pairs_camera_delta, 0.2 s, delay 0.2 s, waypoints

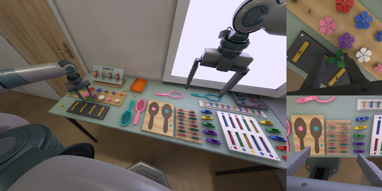R 269 -25 426, 0 68 74, 93 27 -25, 128. L -414 21 713, -1 67 74, 83 -41 37, 49. Base. Camera 593, 0 -67 -74

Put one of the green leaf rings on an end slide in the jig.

R: position x=+0 y=+0 z=+0 rotation rx=+0.1 ry=+0.0 rz=+0.0 | L: position x=+85 y=+37 z=-41 rotation rx=-0.3 ry=+7.8 rz=+8.1 grip=-2 | base forward=-1 left=-1 turn_left=+0.0
